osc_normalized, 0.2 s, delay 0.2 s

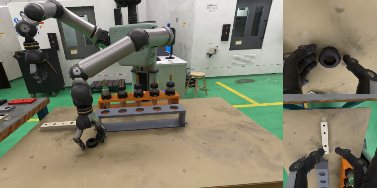R 597 -258 267, 0 1 -100, -87 -49 -1, 23, tips 0 -21 145, 23 103 129, 0 20 147, -23 103 129. L 654 56 19, 0 0 -100, 92 -38 0, 62, tips 0 40 145, 23 -39 147, 0 -39 146, -23 -38 146. Base. Camera 1060 501 450, -85 -39 -36, -40 91 -5

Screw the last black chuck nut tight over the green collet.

[0.000, 0.000, 0.000, 0.000, 0.000, 0.000, 0.63, 0.000, 0.000, 0.000, 0.000, 0.000, 0.000, 0.000, 0.000, 0.000, 0.000, 0.000, 0.000, 0.000, 0.000, 0.000, 0.000, 0.000, 0.000, 0.15, 0.000, -0.036, 0.000, 0.000, 0.034, 0.000, 0.000, 0.034, -0.003, 0.000, 0.033, 0.006, 0.000, 0.000, 0.000]
